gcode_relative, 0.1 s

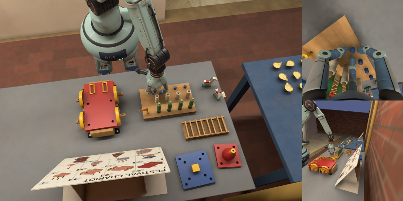R 328 192 41, 0 0 -100, -50 87 0, 27, tips 0 -21 146, 18 11 147, -19 11 147. Base. Camera 854 90 968, -45 7 -89, 16 99 -1

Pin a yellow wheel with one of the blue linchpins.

G91 G1 X0.0 Y0.0 Z0.0 A0.0 B0.0 C0.0 S26.8
